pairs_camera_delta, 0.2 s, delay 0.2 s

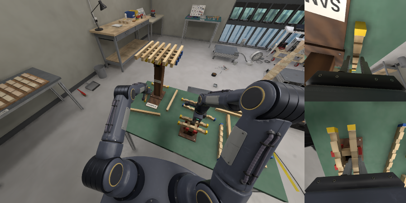R 295 137 725, -1 65 76, 40 -69 60, 17. L -54 -84 1047, 12 15 98, -98 -16 14, 30. Base. Camera 771, 0 -65 -76

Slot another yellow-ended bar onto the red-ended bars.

R: position x=+0 y=+4 z=+5 rotation rx=+0.5 ry=+0.0 rz=-0.2 grip=+13 | L: position x=+0 y=+6 z=+6 rotation rx=+0.1 ry=+0.0 rz=-0.1 grip=-30 | base forward=+0 left=+0 turn_left=+0.0
